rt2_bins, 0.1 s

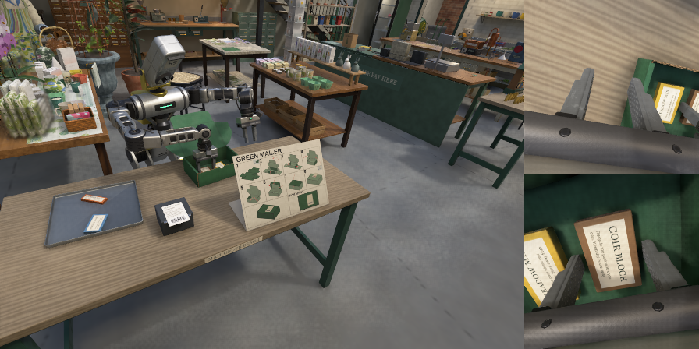R 461 1 21, 8 -2 -100, -15 -99 0, 67. L 543 219 161, 30 -4 -95, -15 -99 0, 40. Base. Camera 1441 -654 806, -56 61 -56, 70 71 7

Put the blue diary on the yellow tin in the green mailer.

0 128 128 147 128 128 128 100 128 128 128 128 128 128 163 128 128 128
